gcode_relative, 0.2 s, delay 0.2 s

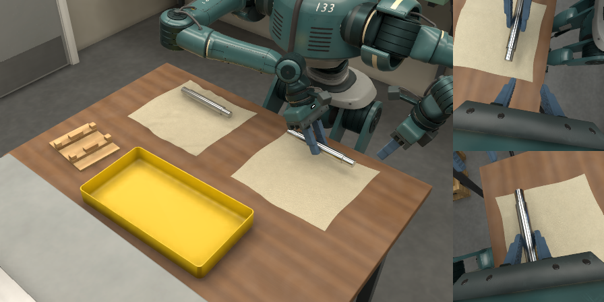R 288 183 907, 2 50 -87, 100 -4 0, 25. L 236 335 951, -2 -43 -90, -100 4 0, 51. Base. Camera 1154 595 1697, -59 -48 -65, -63 77 0

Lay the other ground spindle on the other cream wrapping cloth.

T1 G91 G1 X-0.7 Y0.0 Z-1.3 A0.0 B0.0 C0.0 S0.2
